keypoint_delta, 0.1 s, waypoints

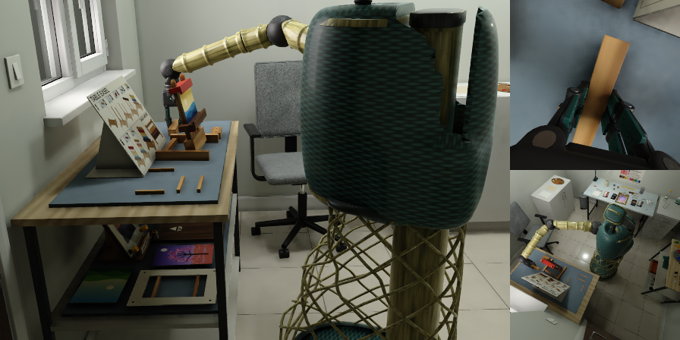R -347 521 2110, 0 100 -1, -100 0 0, 31. Base. Camera 1347, -1 33 95, 100 2 0

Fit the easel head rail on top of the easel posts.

R501470497489499500509499501 B500500500
